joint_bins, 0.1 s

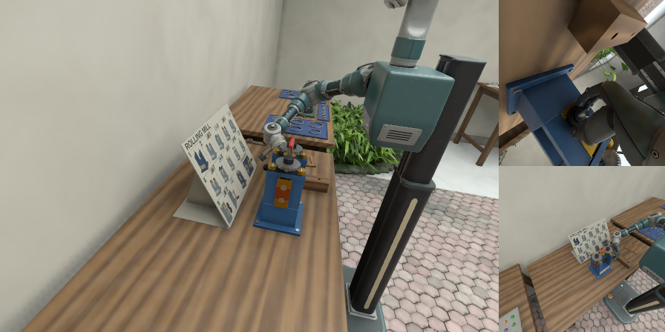R joints 59 45 -96 106 -36 54 -33, 321 72 873, -1 100 -2, -90 -1 -43, 35, tips 15 20 125, 26 70 126, 5 70 125, -10 43 56, -22 42 51. Torso joints 683. Base. Camera 306 909 1362, 15 -86 -49, -97 -22 8

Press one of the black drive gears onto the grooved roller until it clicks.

128 128 128 128 128 128 128 97 128 128 128 128 129 128 128 129 128 128 128 128 128 128 128 128 128 128 128
